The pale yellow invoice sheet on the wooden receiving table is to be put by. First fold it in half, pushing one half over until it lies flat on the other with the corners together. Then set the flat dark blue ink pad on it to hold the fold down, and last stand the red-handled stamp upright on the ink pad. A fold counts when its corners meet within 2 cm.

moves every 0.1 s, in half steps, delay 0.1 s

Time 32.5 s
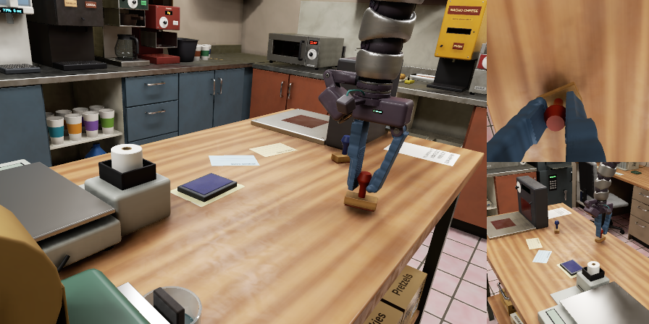C521 R564580424501600500420501560024e568448399

R434450511500500500500
R416478513
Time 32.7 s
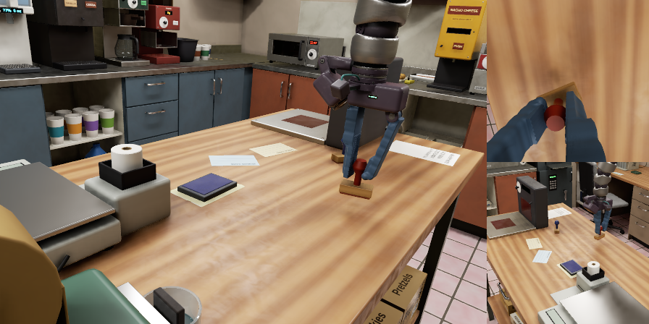C521 R560573425501600500420501560024e565442397

R402492516
R402494518
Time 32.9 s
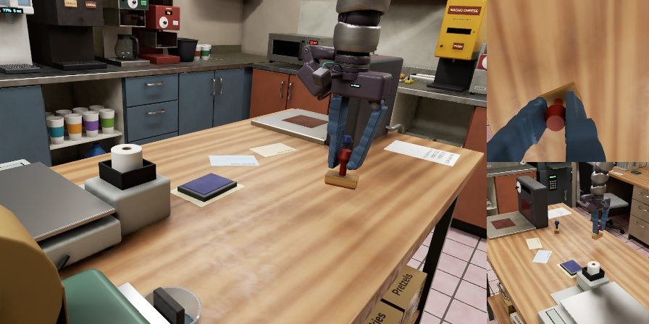C521 R551571426502600500420502560024e557442396

R404496518
R404498516
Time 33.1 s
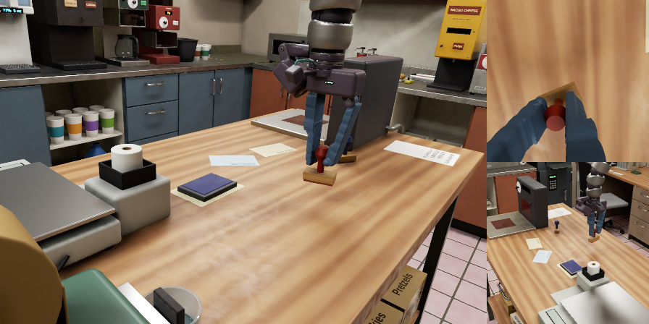C521 R539571428502600499420502560024e549444396

R404498514
R404496518
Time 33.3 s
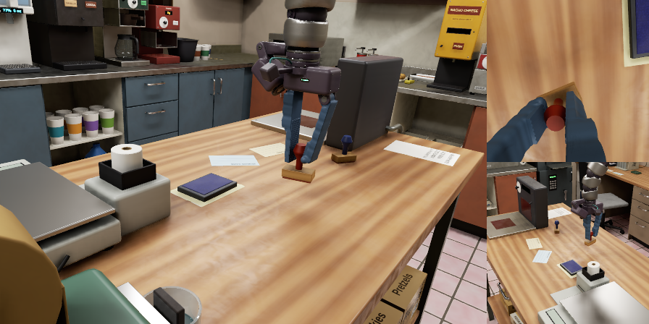C521 R529571430502600499420502560024e541446396

R404496518
R404498516
